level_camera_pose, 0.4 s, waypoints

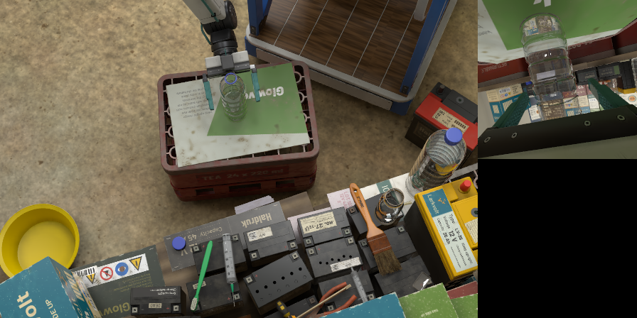R -106 1550 748, 16 31 -94, 99 0 17, 110. Camera 1577, -6 93 35, 100 6 0
R474887437516531406599500517110

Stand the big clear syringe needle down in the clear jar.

R474882437516531406599500517110
